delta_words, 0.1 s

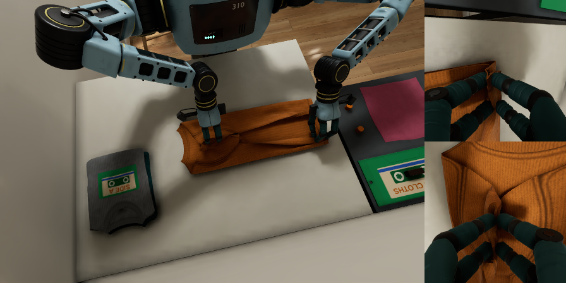R -26 708 280, 9 91 -40, -20 41 89, 0, tips 18 -7 132, 19 9 131, -19 7 132, -19 -10 132. L 330 719 285, 12 83 -55, 18 -56 -81, 0, tips 18 2 131, 19 -13 130, -19 -9 131, -19 7 132. Base. Camera 754, -4 93 35, 100 4 0

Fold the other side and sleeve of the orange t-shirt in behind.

R left 1 down 5 away 9 tipaway 0 open 1t500531478i500457464m500458464r500543464 L left 2 down 3 away 9 tipnear 3 tipright 1 open 1t500472479i500541469m500542465r500458463 B500500500
